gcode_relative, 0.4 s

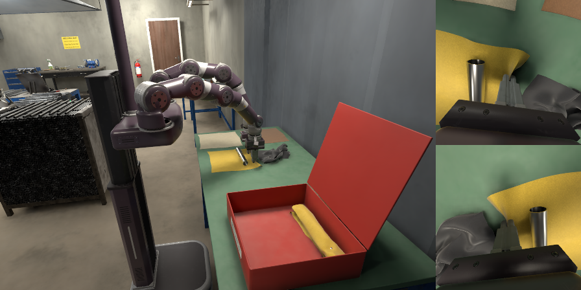R 515 77 13, 0 0 -100, -100 1 0, 2. L 515 192 13, 0 0 -100, 100 -1 0, 2. Base. Camera 187 -1088 631, 10 91 -40, 99 -13 -4

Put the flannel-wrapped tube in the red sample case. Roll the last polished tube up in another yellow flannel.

T1 G91 G1 X-0.9 Y-0.3 Z12.8 A0.2 B-1.7 C0.0 S1.9
T2 G91 G1 X-1.8 Y0.7 Z11.2 A0.1 B-1.8 C0.0 S0.0
